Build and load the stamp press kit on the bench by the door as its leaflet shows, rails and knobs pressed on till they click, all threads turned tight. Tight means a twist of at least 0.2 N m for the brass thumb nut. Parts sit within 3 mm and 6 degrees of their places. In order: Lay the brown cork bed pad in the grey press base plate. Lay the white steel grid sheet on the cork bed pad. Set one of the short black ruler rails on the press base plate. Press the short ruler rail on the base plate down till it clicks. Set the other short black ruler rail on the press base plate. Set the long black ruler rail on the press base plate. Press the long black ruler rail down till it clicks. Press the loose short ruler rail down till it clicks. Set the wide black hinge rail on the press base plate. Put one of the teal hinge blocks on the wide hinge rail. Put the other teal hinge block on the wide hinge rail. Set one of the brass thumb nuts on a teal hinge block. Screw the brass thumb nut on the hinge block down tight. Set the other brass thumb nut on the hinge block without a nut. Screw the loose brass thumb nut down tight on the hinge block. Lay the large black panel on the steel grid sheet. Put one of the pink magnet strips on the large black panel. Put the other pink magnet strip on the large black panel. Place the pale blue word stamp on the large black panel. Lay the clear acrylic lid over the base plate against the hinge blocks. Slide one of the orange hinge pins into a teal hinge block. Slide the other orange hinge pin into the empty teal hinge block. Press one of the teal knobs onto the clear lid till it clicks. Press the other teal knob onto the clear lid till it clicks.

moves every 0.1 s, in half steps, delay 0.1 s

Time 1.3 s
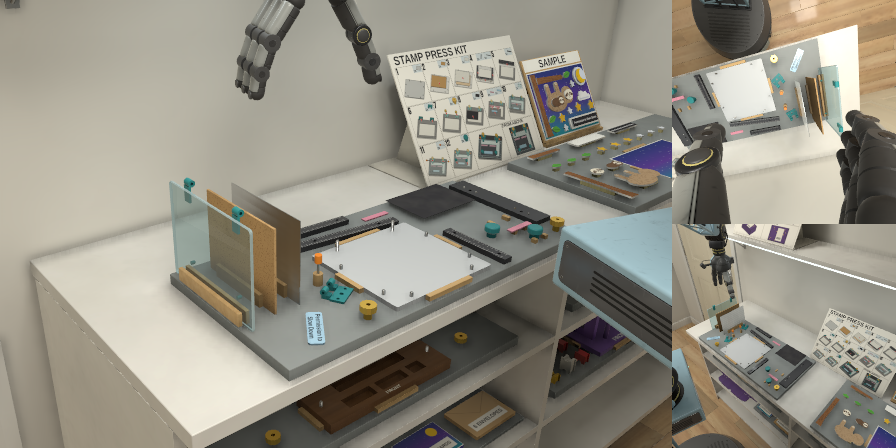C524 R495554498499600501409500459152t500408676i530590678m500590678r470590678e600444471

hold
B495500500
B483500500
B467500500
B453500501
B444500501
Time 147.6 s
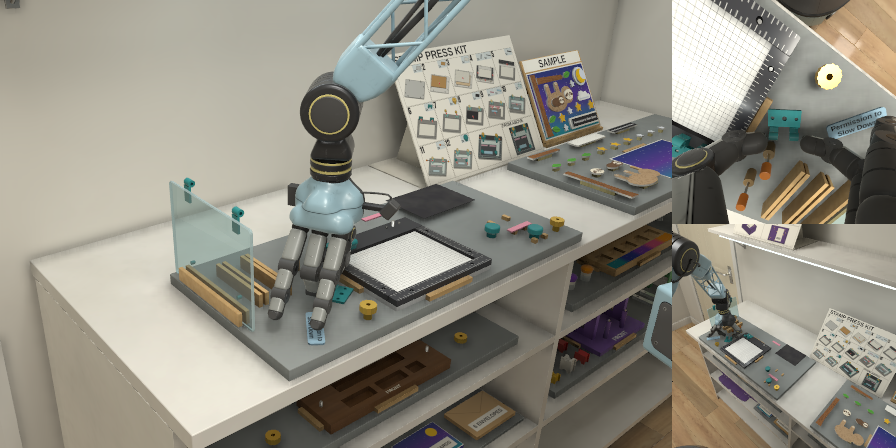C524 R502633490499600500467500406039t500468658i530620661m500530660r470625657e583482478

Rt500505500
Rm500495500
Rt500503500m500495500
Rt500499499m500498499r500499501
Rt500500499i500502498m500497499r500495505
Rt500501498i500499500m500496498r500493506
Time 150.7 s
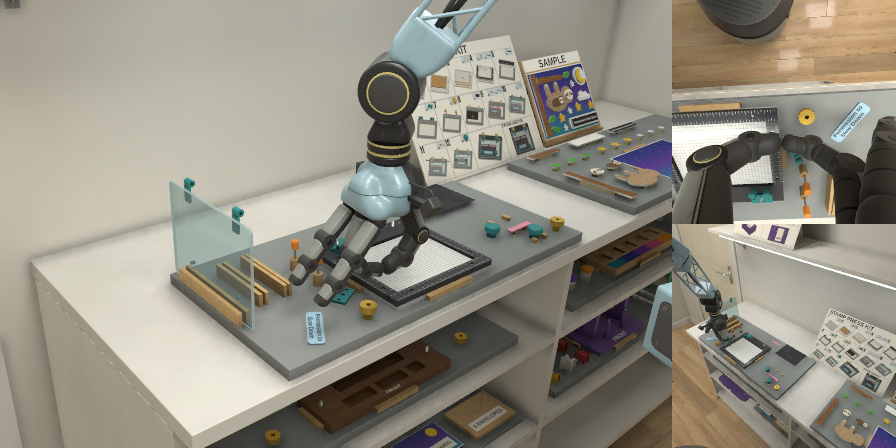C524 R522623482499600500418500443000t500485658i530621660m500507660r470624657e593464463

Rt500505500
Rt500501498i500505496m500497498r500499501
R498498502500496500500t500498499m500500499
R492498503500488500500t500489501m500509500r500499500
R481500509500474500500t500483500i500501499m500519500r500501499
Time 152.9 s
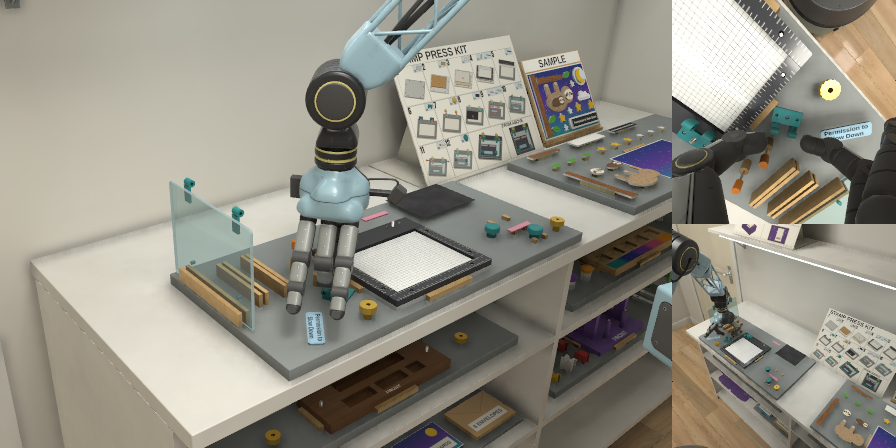C524 R504628490500600500482500402038t500468658i530625657m500530660r470625656e587479479

R496498502500524500500
R496502502500522500500
R498504502500516502500
R500504500
R502502500500502500500
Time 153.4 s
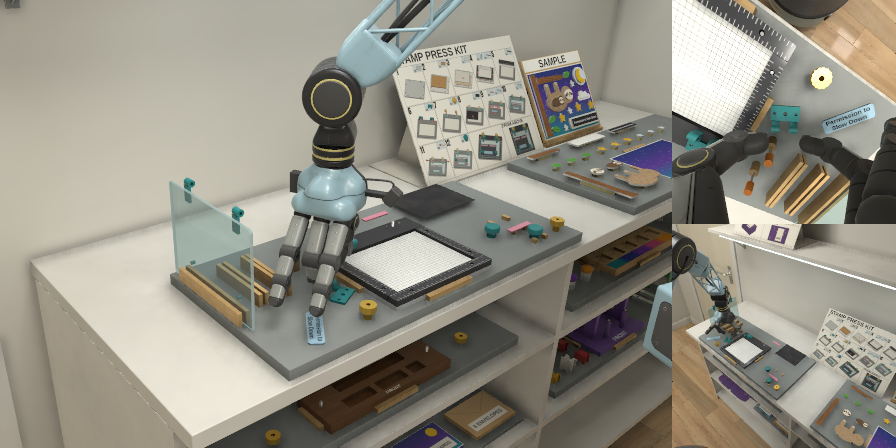C524 R503628490499600500464500407036t500469658i530625657m500529660r470625656e586478477

hold
hold
hold
R500504498502500500500
R500512498
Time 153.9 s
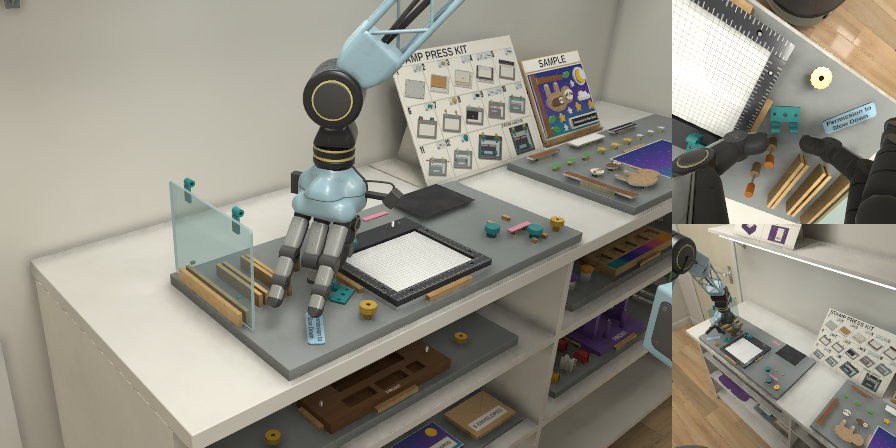C524 R503628490499600500463500407036t500469658i530625657m500529660r470625656e585478476

R500520498
R500522502
R500518502
R500512500
hold
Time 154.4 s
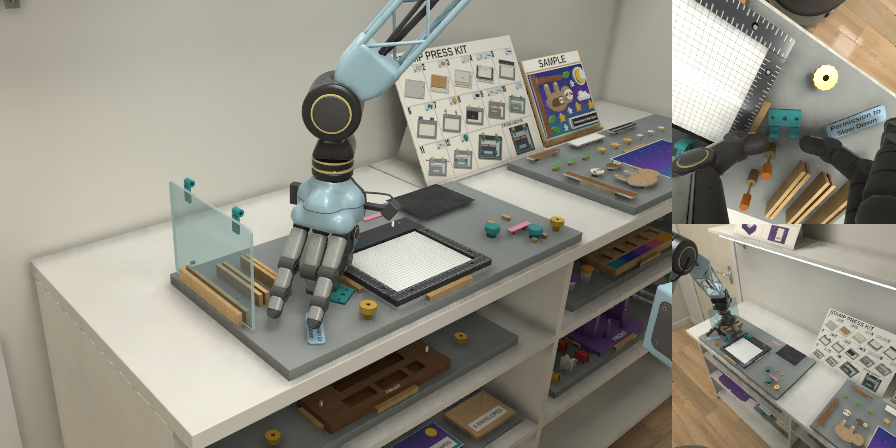C524 R503632490499600501463501407036t500469658i530625657m500529660r470625656e583481477

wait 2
Rt500501500m500498500
Rt500504500m500495500
hold
Rt500504500m500495500
Rt500499500m500499500
Rt500500499i500497503m500496498r500496504
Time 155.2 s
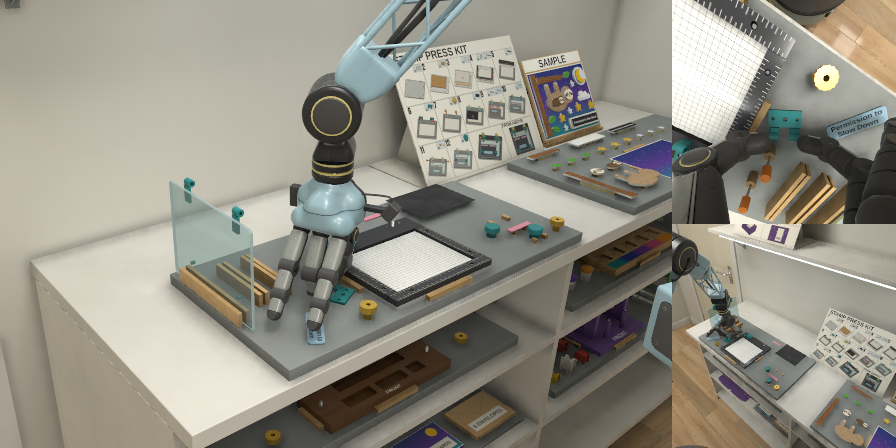C524 R503633490499600501463501407031t500472658i530625657m500526661r470625656e583481477

Ri500494505r500493506
Rt500502499i500494505m500496498r500493506
Ri500495504
Ri500494504r500495504
Ri500494504r500495504
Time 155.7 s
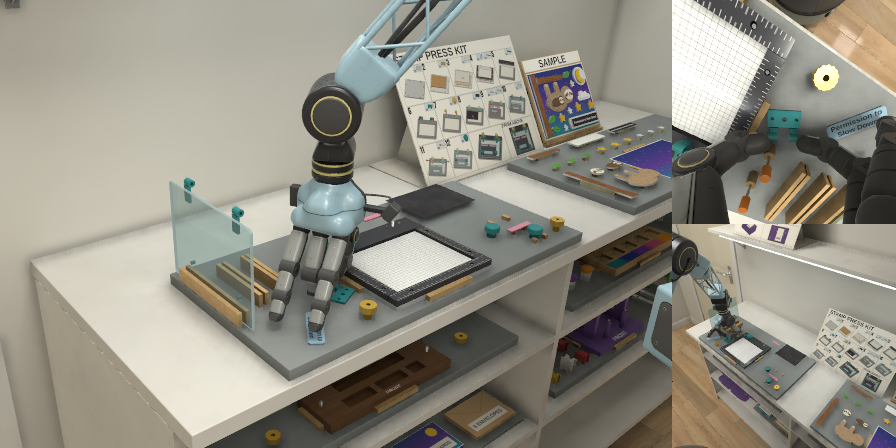C524 R503633490499600501463501407031t500471658i530619662m500525660r470619662e583481477

Ri500494504
R500498500i500496503
R500494500
R502482500500502500500
R504466499500506500500
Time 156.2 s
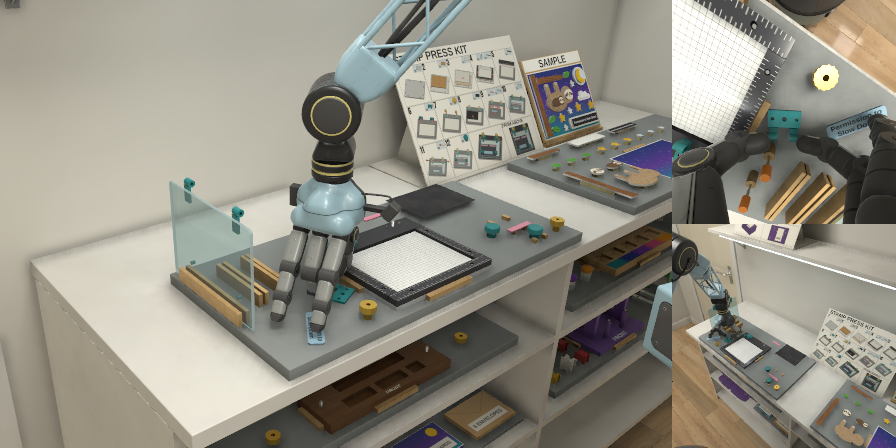C524 R503632490499600501463501407031t500471658i530612667m500525660r470614666e583481477

R508454503500516500500
R517448506502532500500
R530454510500552500500
R540464513500570500500
R547476518500586500500
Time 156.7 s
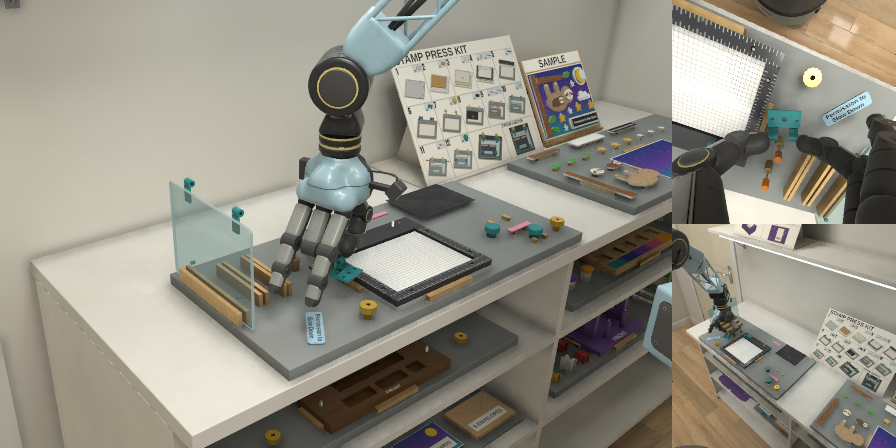C524 R505623491499600502449501414031t500471658i530611668m500525660r470614666e588473472

R549486518500592498500
R547490520500596498500
R546492528500596498500
R543494533500596500500
R539496535502596500500
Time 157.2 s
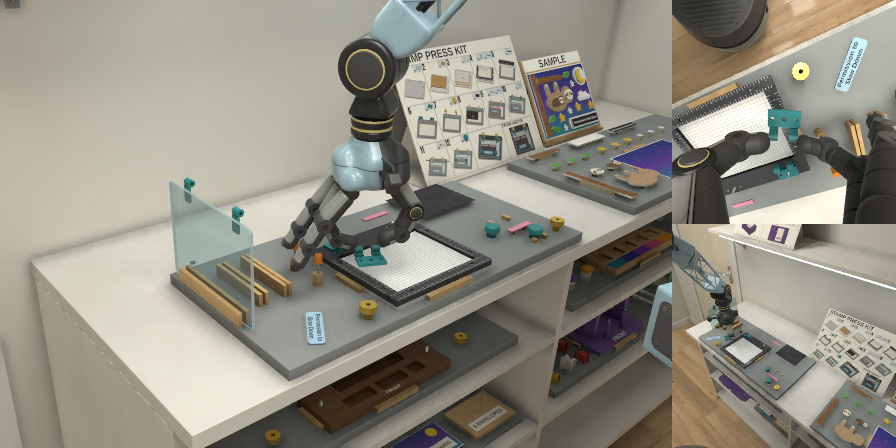C524 R518618496500600501402501481031t500471658i530611668m500525660r470614666e591466464

R535498538502596498500
R533498540500596498500
R530498545500596500500
R529498549502596500500
R525500549502596500500
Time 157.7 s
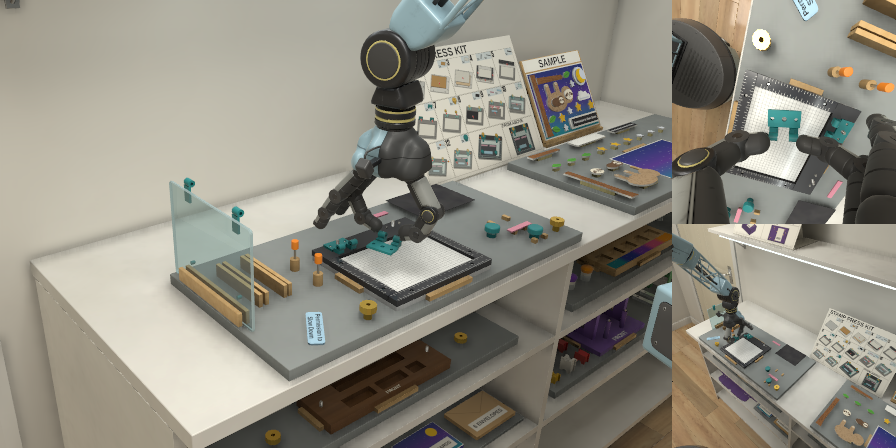C524 R527618506501600500421501561031t500471658i530611668m500525660r470614666e590464460

R521502552500596500500
R519500556500596500500
R518500560502594500500
R514500563502594500500
R511500567502596500500
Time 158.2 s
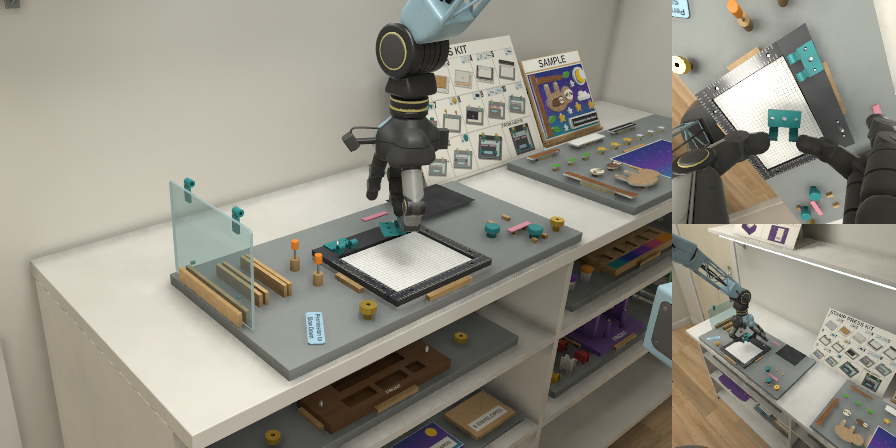C524 R532618519501600499493501600031t500471658i530611668m500525660r470614666e586467459

R509502569500594500500
R504508564500586500500
R503514554502572500500
R501520542502554500500
R501520526502534500500e476524505
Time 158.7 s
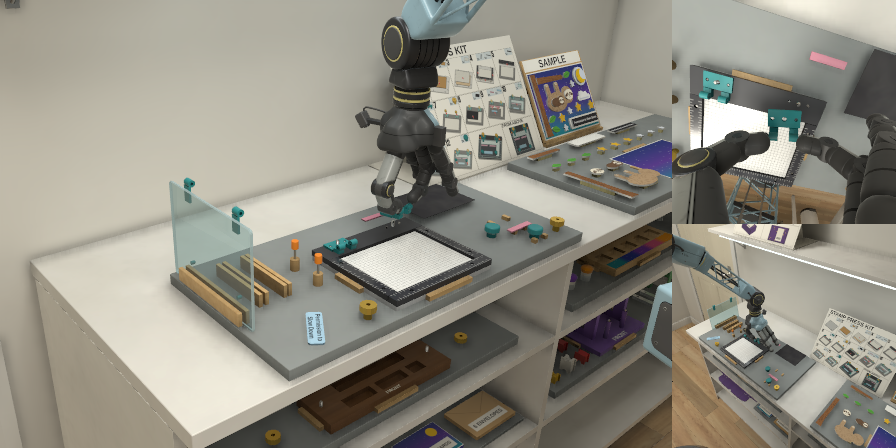C524 R534619535500600499564501577031t500471658i530611668m500525660r470614666e578474461

R502520512e484516502
R500514502502504500500e492508501
Re498502500
hold
hold
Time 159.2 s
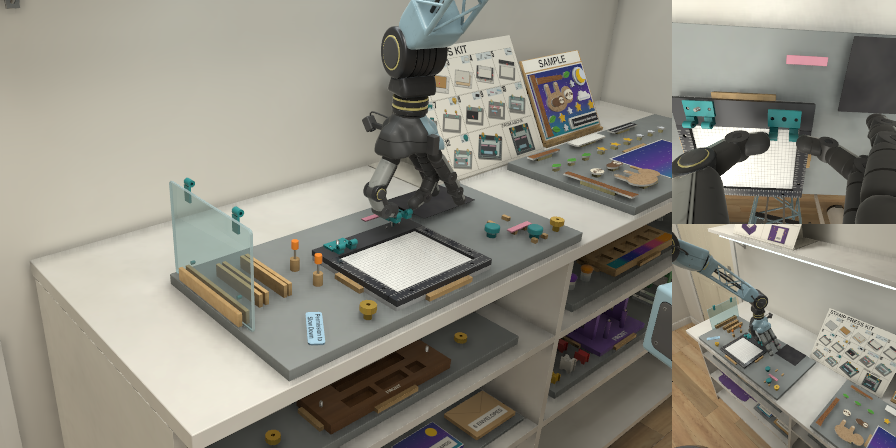C524 R534623538500600499575500566031t500471658i530611668m500525660r470614666e575478462

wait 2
R502504502
R502508502
R500510502
R500508502
hold
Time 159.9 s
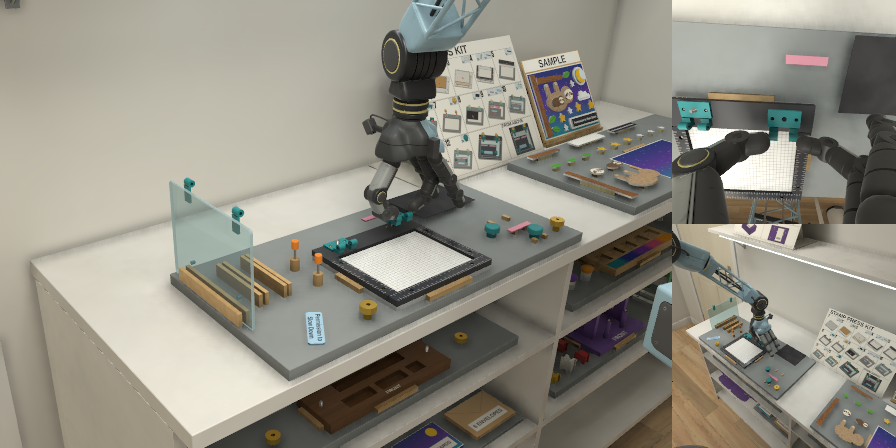C524 R534625539500600500575500566031t500471658i530611668m500525660r470614666e575478463

hold
R500500500
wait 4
R500500500
R500502500
R500506498
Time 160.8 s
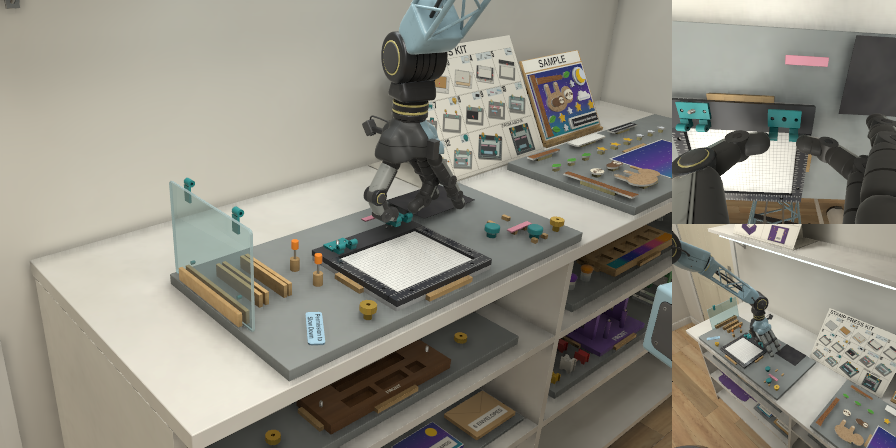C524 R534625539500600500575500566031t500471658i530611668m500525660r470614666e574479463

R500510498
R500512500
R500510500
R500508500
R502506500
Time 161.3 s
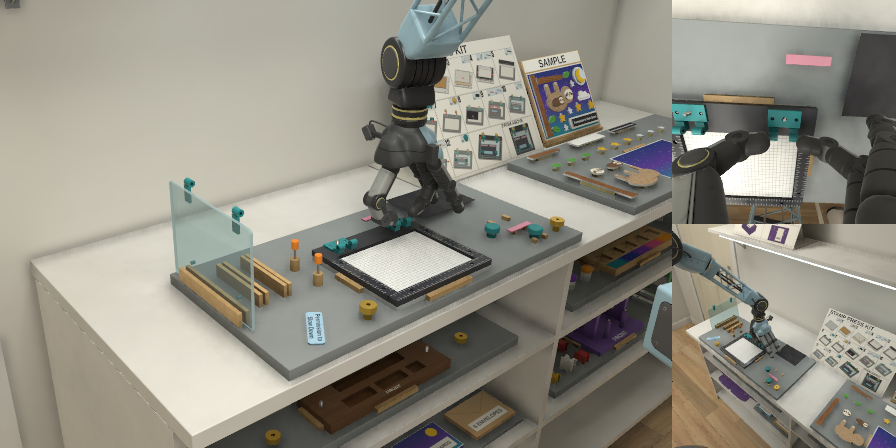C524 R534627539500600500575500566031t500471658i530611668m500525660r470614666e574480464

R502508500
R502508500
hold
R500500500
hold
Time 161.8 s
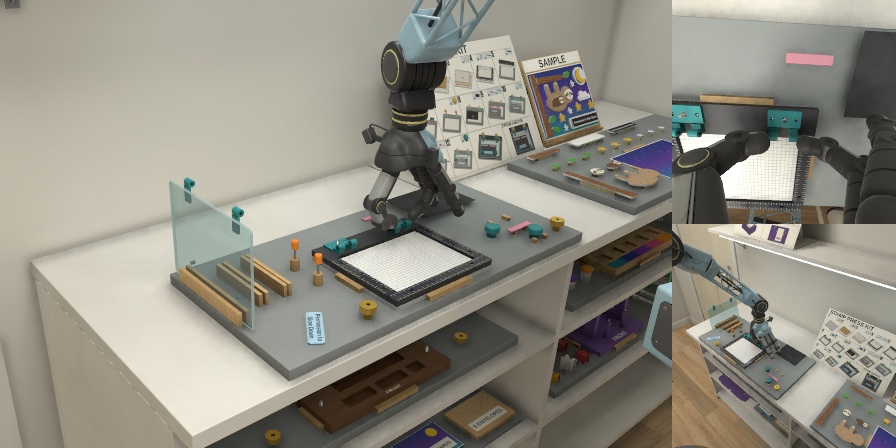C524 R534629539500600500575500566031t500471658i530611668m500525660r470614666e573481464

hold
hold
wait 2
Rm500497500
Rt500501500m500499500
Rt500499500m500501500
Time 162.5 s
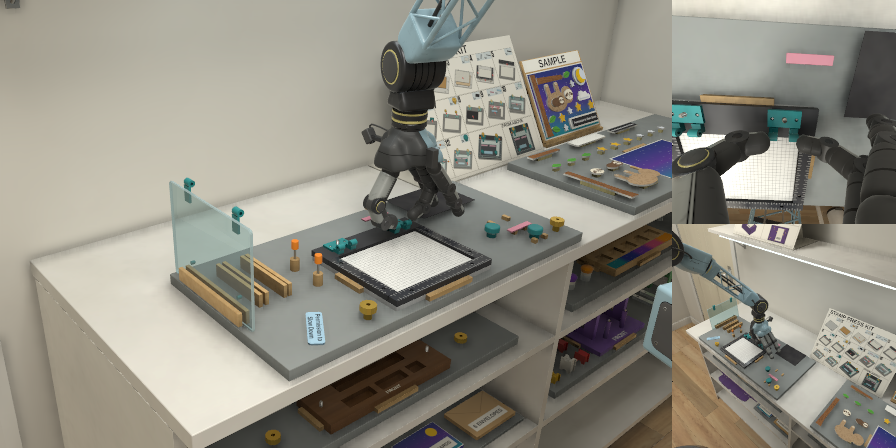C524 R534629539500600500575500566031t500471658i530611668m500525660r470614666e573481464

hold
R500500500498502500500
Rt500498500m500502500
Ri500504497m500502500r500503498
Rt500499500i500509494m500502500r500507494
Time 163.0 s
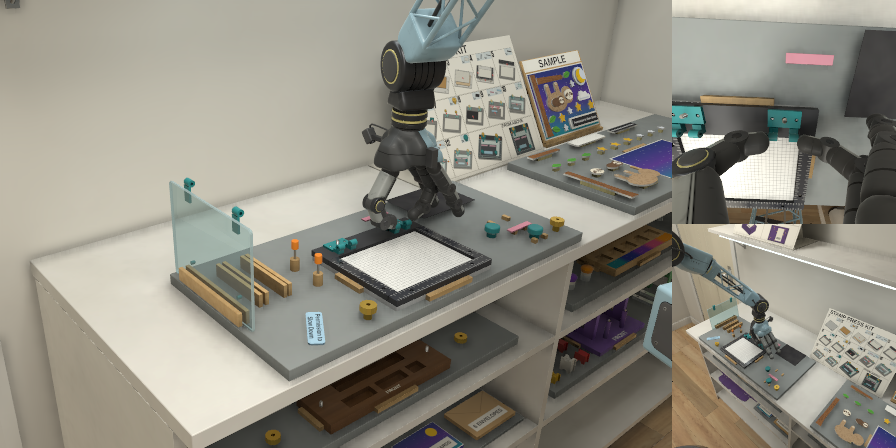C524 R534629539500600499576501565034t500470658i530611668m500527660r470614666e573481465

Ri500511492r500508493
R502494500i500509493r500505496
R502488500i500505496r500507494
R502482500i500503497r500507494
R500482500
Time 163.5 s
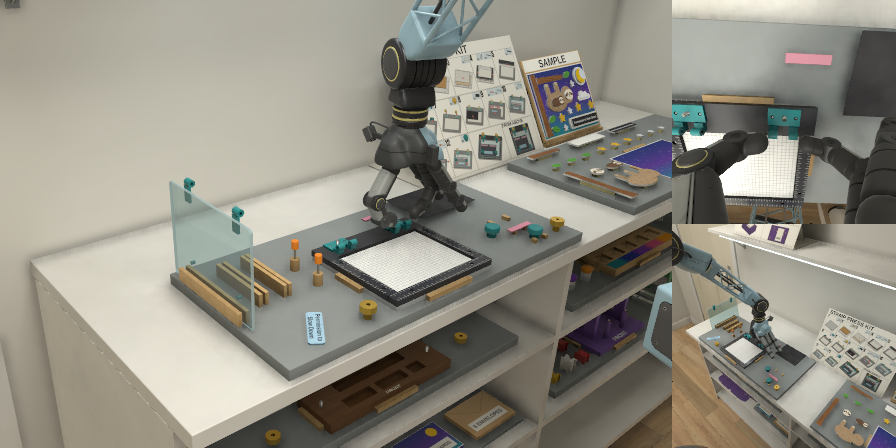C524 R534627539500600499576501565036t500469658i530623659m500528660r470620661e574480464

R500488500i500503497r500504496
R500494500r500502498
Rr500502498
Rr500504497
Ri500504496
R504500501500498502500t500501500r500502498
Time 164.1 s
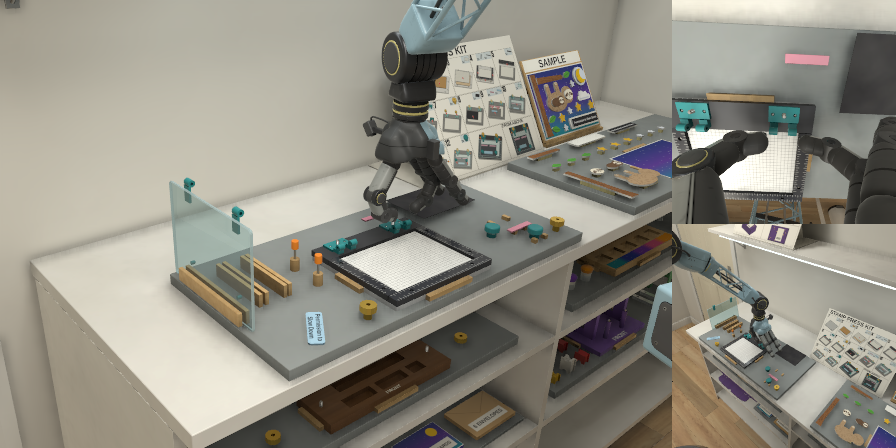C524 R534625539500600499576501565036t500469658i530622659m500528660r470623659e575479464

R515500504500496502500m500499500
R535500508500492500500
R564500512500488500500t500501500
R589500517500482500500
R614498524500478500500
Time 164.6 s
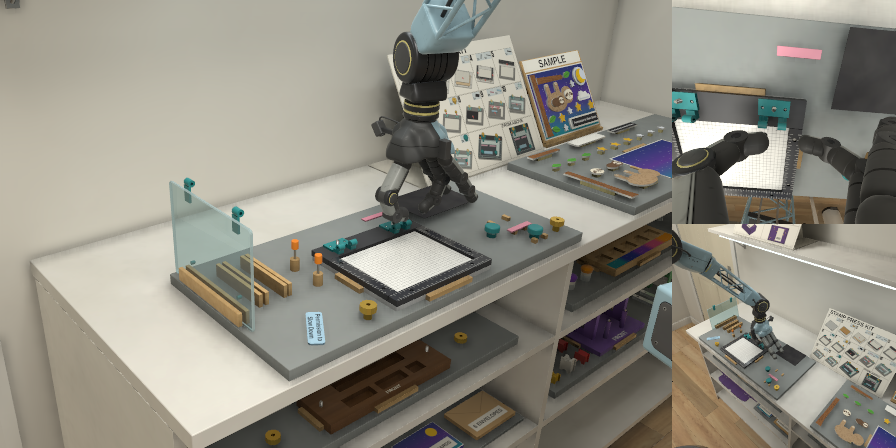C524 R540625540500600499572501569034t500470658i530622659m500527660r470625657e578477466

R624498524500474500500
R630500525500474500500
R632500525500474500500
R632500525500474500500
R630502525500474500500
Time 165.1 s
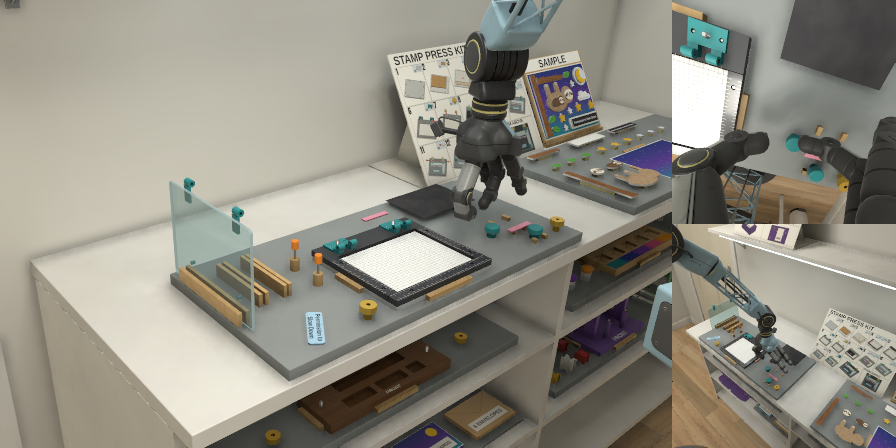C524 R571625546499600500556501583034t500470658i530622659m500527660r470625657e595470474

R626506526500474500500
R618508525500476500500
R599512517500482500500
R574512515500486500500
R543512508
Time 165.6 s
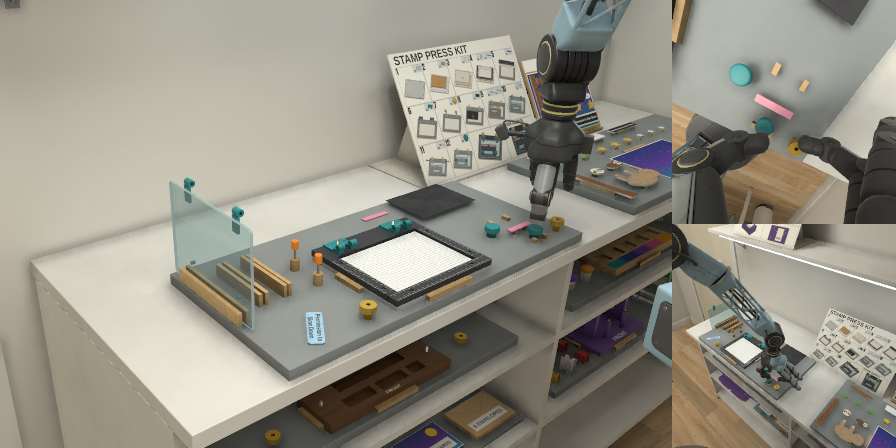C524 R601627552499600500537500593034t500470658i530622659m500527660r470625657e613466483

R521510505500496498500
hold
hold
R500500500500500500500
hold
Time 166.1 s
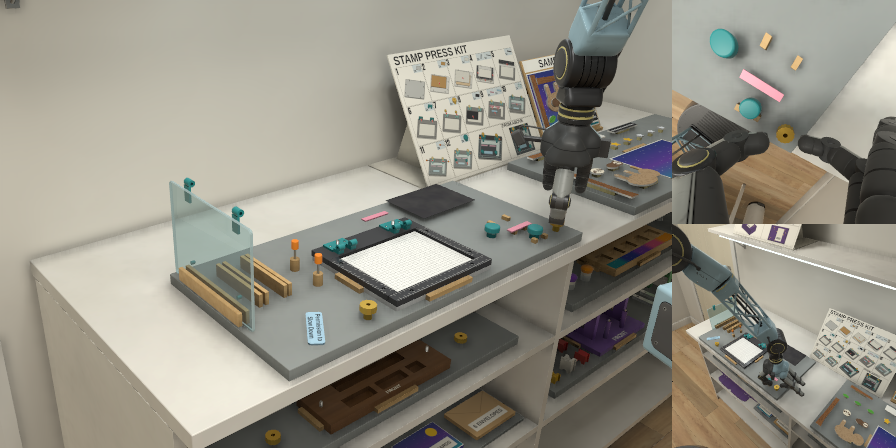C524 R607629554500600500533500594034t500470658i530622659m500527660r470625657e616467486

hold
R500504500
R502510502
R502518504
R502522504502498500500
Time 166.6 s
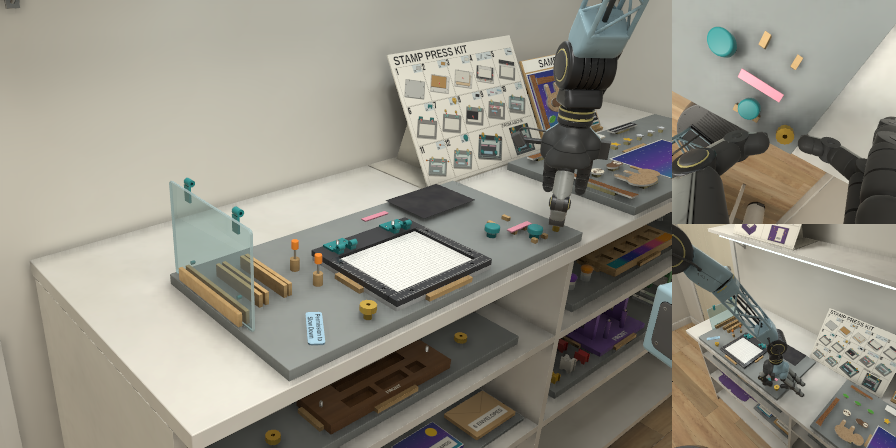C524 R607630554500600500533501594034t500470658i530622659m500527660r470625657e616468486

R500518502
R500512498
R500506500
hold
hold
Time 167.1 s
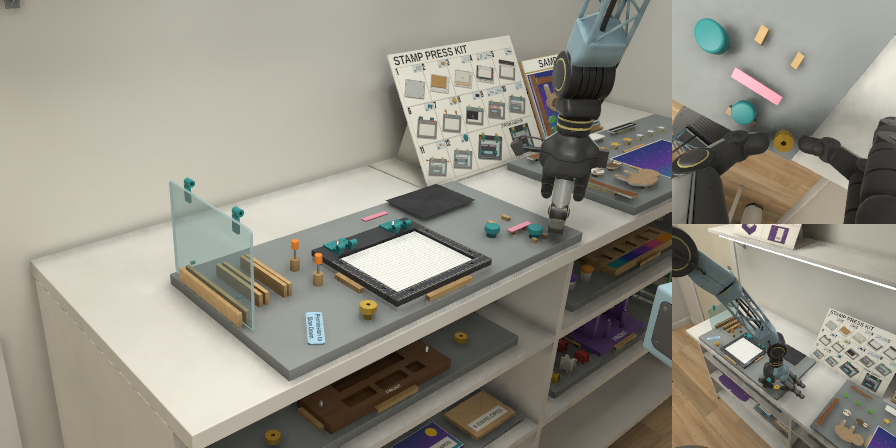C524 R607634554500600500532500595034t500470658i530622659m500527660r470625657e615470489

hold
Rt500503500i500503497m500497500
Rt500505500m500495500
hold
Rt500504500m500495500
Rt500503500m500495500
Rt500503500m500495500
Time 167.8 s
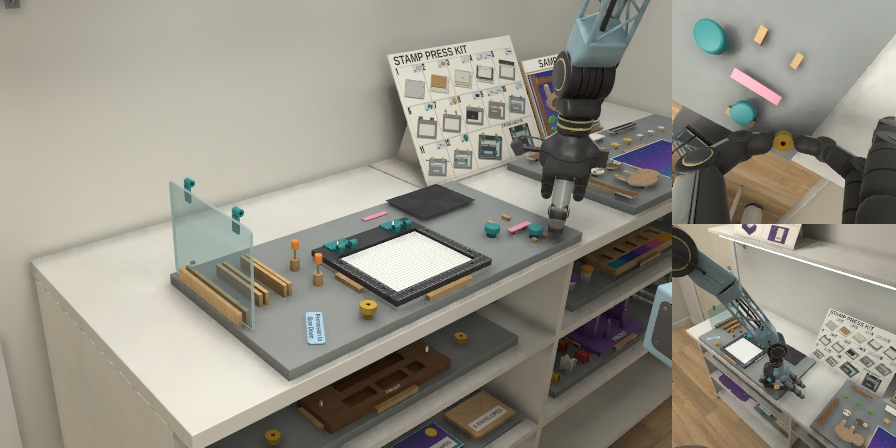C524 R607634554500600500532500595024t500475658i530621660m500522660r470625657e615470489

Rt500503499m500495500
Rt500500499i500503497m500499499
Ri500501499m500498498r500495504
Rt500500499i500499501r500493506
Rt500502499i500498502m500496499r500493506
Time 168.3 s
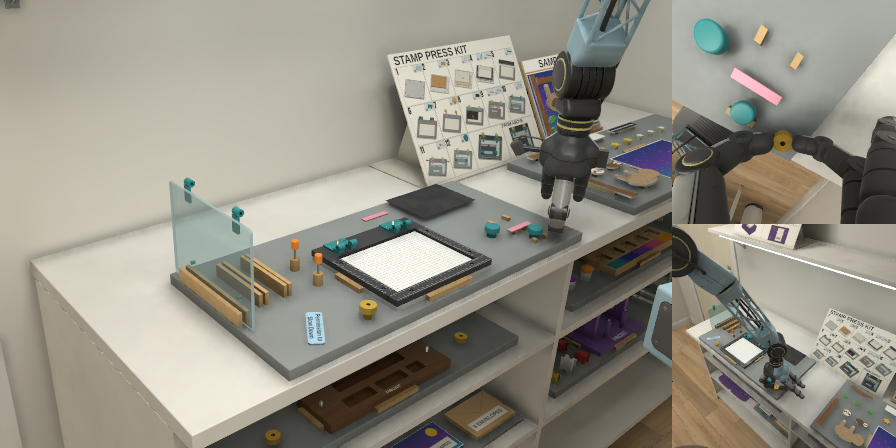C524 R607634554500600500532500595021t500475658i530620661m500519660r470624657e615470489

Rt500503499i500498501r500492506
Ri500498501
Ri500499501r500495504
Ri500495504r500496503
hold
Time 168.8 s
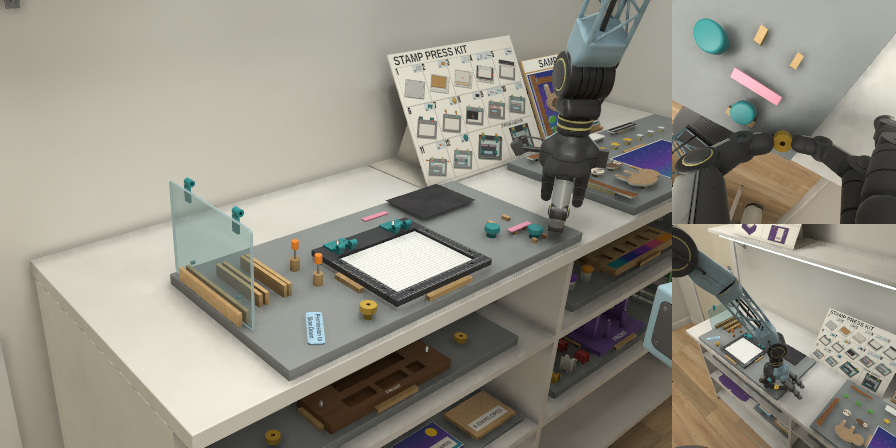C524 R607634554500600500532500595019t500476658i530618663m500519660r470614666e615470489

R500496500i500498501r500498501
R500490500
R492480497500498500500i500500499r500499500
R479470497500496500500i500497502
R455460494500492500500
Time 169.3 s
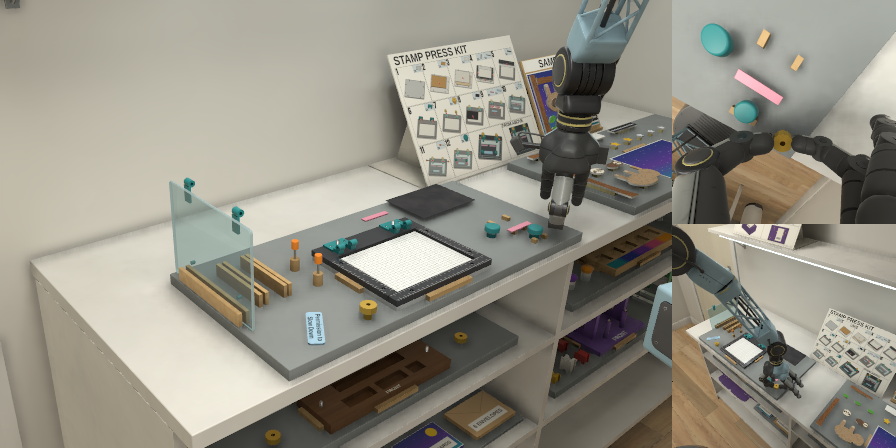C524 R606631554500600500531500595020t500476658i530613666m500519660r470610668e615469488

R432458491500486500500
R407464486500482500500
R389474484500478500500
R379482483500476500500
R377490482498476500500
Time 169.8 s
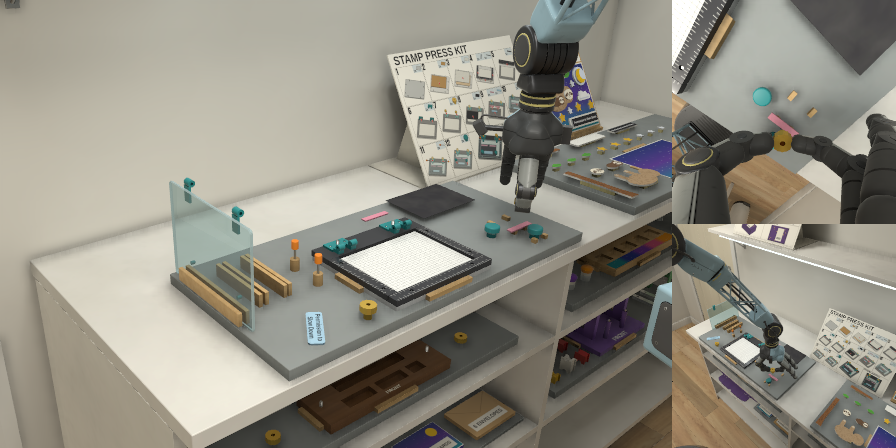C524 R586623551500600501518499598020t500476658i530611668m500519660r470610668e609466480

R375494482500476500500
R375498482500476500500
R375500482500476500500
R377500482500476502500
R381502483500476502500
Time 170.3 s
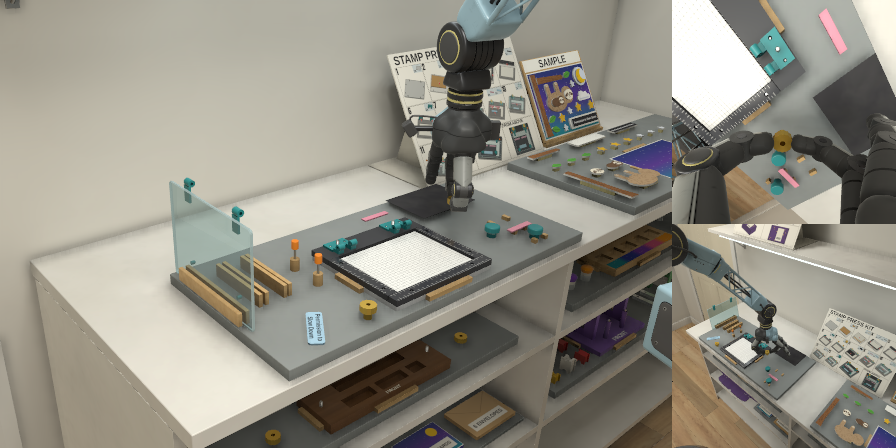C524 R557622547500600500499500600020t500476658i530611668m500519660r470610668e596470476

R389502484500478502500
R410506488500482500500
R434508490500486500500
R463508495
R482506498
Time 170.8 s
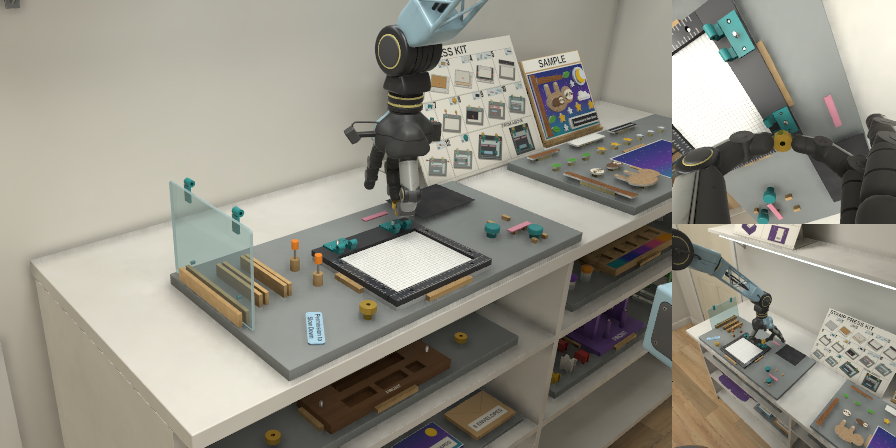C524 R531623543501600500481500598020t500476658i530611668m500519660r470610668e585477475

R496506501500500502500
hold
R502500500
hold
hold
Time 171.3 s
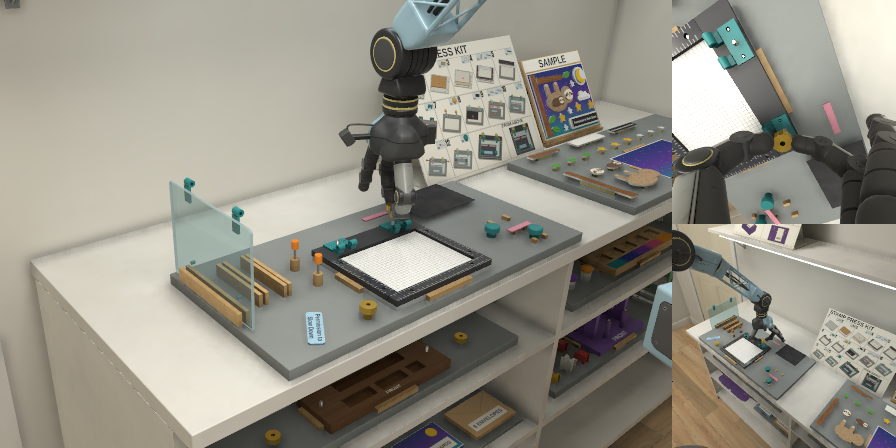C524 R530624543500600500480500598020t500476658i530611668m500519660r470610668e584479475

hold
R500506502
R501510504
R501510504
hold
hold
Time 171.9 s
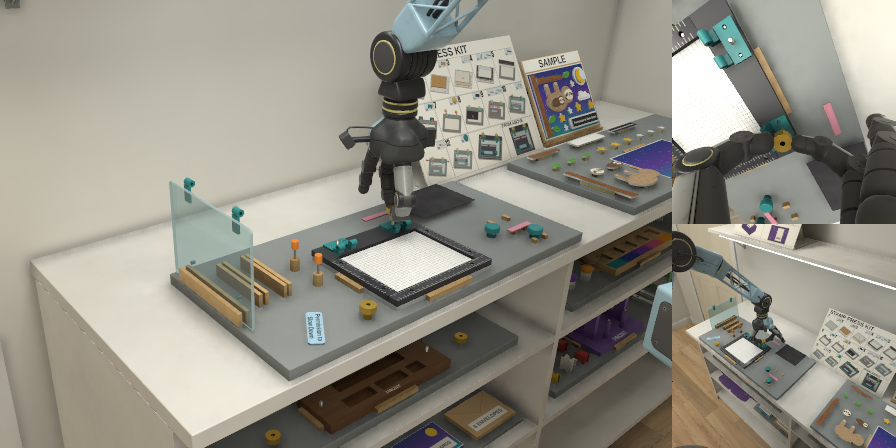C524 R530626543500600500481500598020t500476658i530611668m500519660r470610668e584479476

hold
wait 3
R500500502
R500504502
R500506502
R500506500
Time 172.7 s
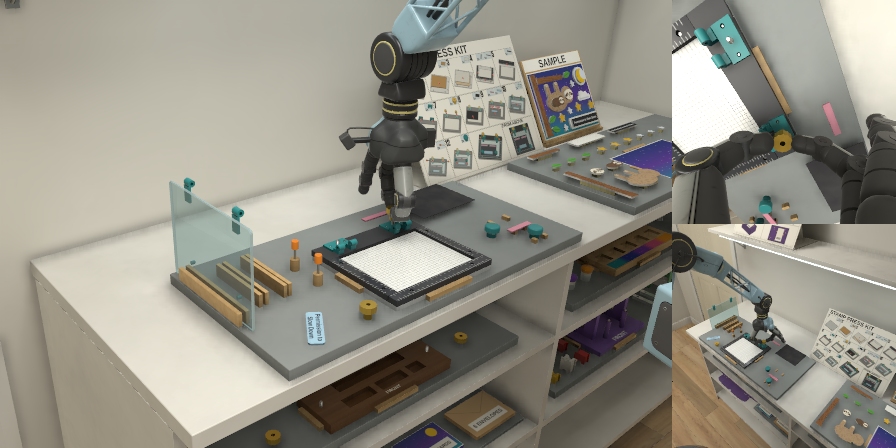C524 R530626544500600500481500598020t500476658i530611668m500519660r470610668e584480476

R500506500
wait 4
Rt500501500m500498499
Rt500501500m500499500
Rt500499500m500501500
hold
Rt500498500m500502500
hold
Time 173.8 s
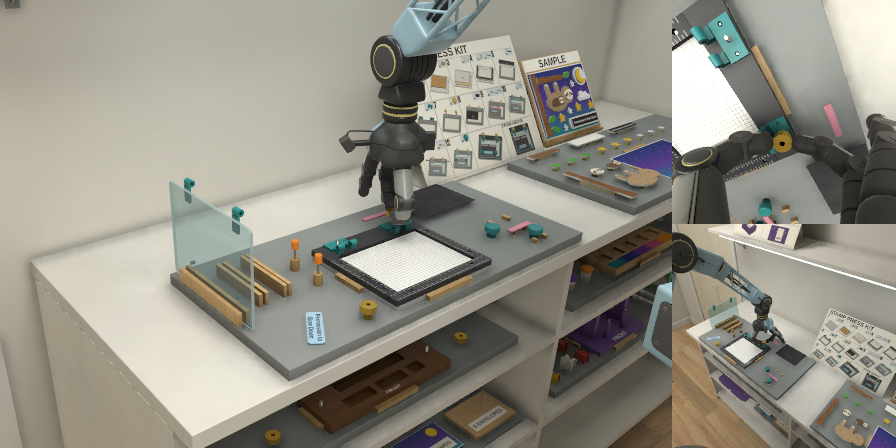C524 R530627544500600500481500598022t500474658i530611668m500520660r470610668e584480477

Rt500495500m500505500
Rm500504500
Rt500497500i500503498m500504500r500503498
Rt500500499i500508494r500509494
Rt500502500i500511492m500502500r500510493
Ri500510492r500510493
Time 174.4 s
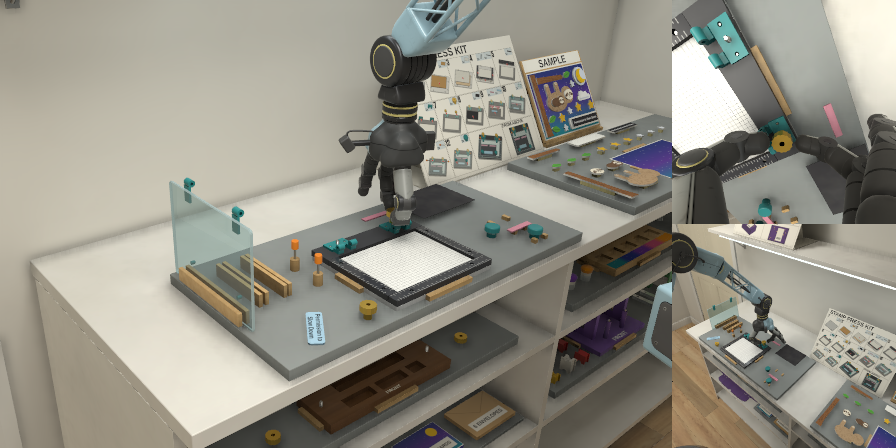C524 R530627544500600500481500598031t500470658i530613666m500525660r470613666e583480477

Ri500507494r500507494
hold
Ri500505496
Rr500505496
R500496500i500504496r500505496
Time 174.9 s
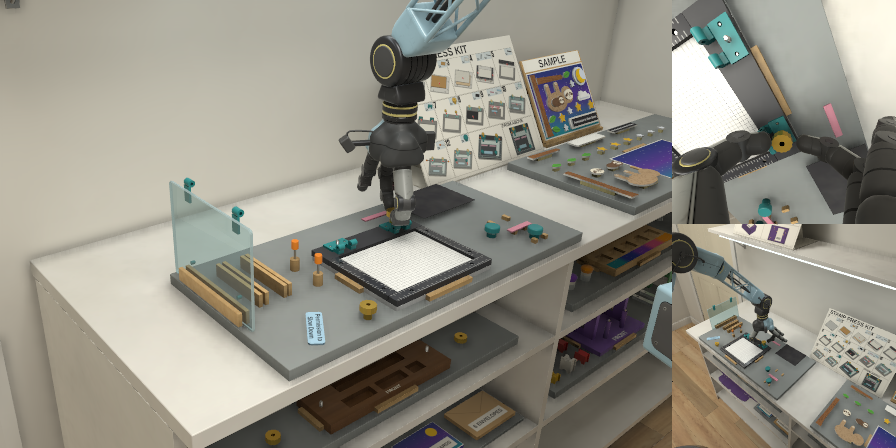C524 R530627544500600500481500598030t500472658i530621661m500526660r470620661e584480477

R500490500i500501499
R500486500r500503497
R502484500
R500484500
R500484500
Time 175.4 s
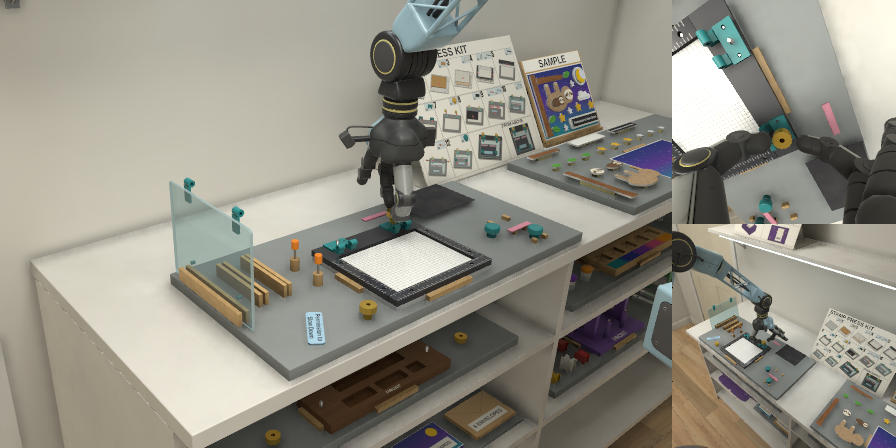C524 R530625544500600500481500598030t500472658i530625657m500526660r470624658e584479476

R501488508504500501500
R503492524510500503500
R505496536514500502500
R505498540514500502500
R504502530512500502500
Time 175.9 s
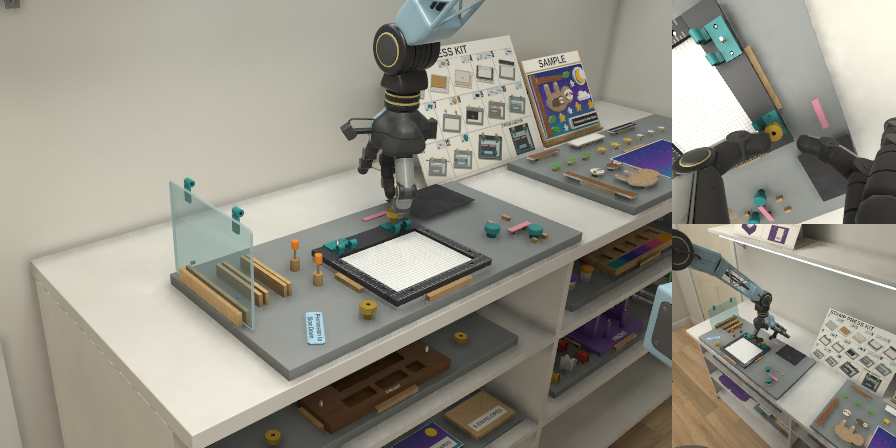C524 R530622547498600504481495598030t500472658i530625657m500526660r470625657e585478475

R502506516
R502508504
R502510502
R505508493
R510504483
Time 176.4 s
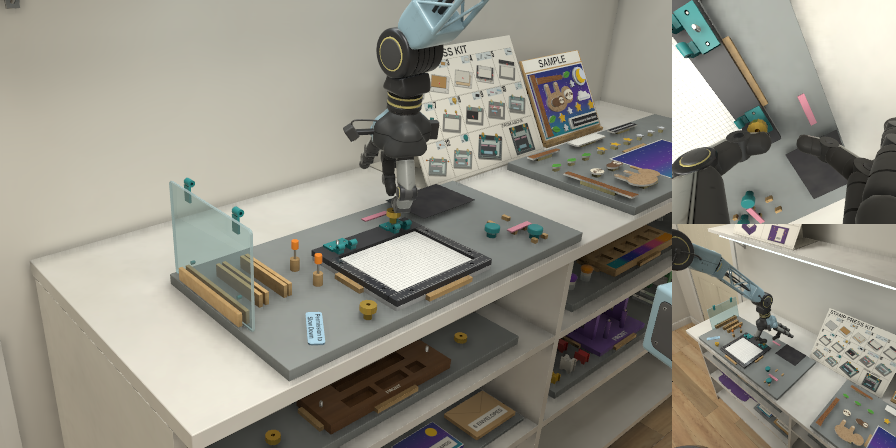C524 R531623552497599511481489597030t500472658i530625657m500526660r470625657e584478475

R505504473
R490502469t500498501
R475502479t500497501
R465502494
R470502514t500497502
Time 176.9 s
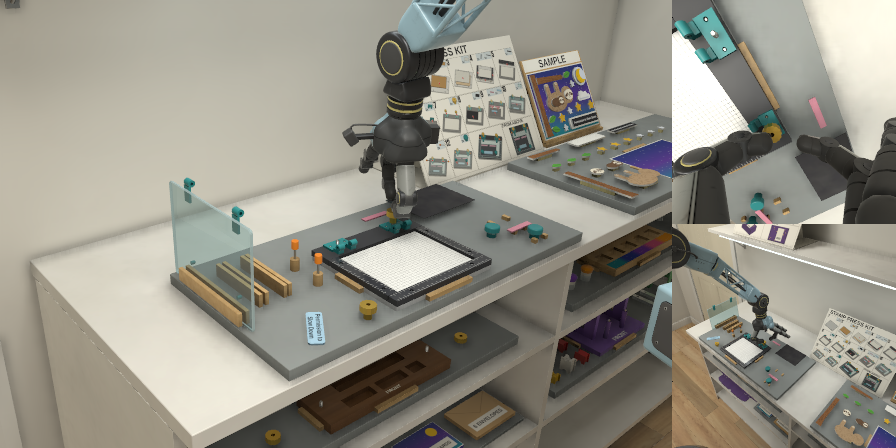C524 R530624547497599511481489597028t500474657i530625657m500526660r470625657e583477472

R477504527
R494504533
R512504533
R529504522
R537504507
